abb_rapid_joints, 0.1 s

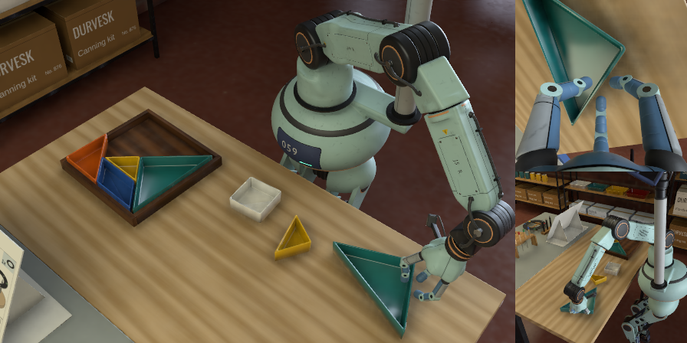R joints -66 55 79 -26 62 -30, 245 466 44, 14 -35 -93, -36 86 -37, 31, tips 0 -24 146, 20 11 147, -20 11 147. Torso joints 273. Base. Camera 1063 696 1130, -55 -46 -70, -64 77 1
MoveAbsJ [-66.3,54.9,78.9,-25.7,61.9,-29.7], vmax, fine, tool0;
g_MoveTo 30.6;
Set_thumb [0.0,-23.7,146.2];
Set_index [20.1,11.3,146.5];
Set_middle [-20.2,11.3,146.6];
Set_torso [272.8];
Set_base [0.0,0.0,0.0];

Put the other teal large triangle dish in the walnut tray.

MoveAbsJ [-66.2,56.4,78.7,-26.8,60.6,-28.5], vmax, fine, tool0;
g_MoveTo 22.8;
Set_thumb [0.0,-19.7,146.2];
Set_index [16.8,9.7,146.5];
Set_middle [-16.9,9.7,146.6];
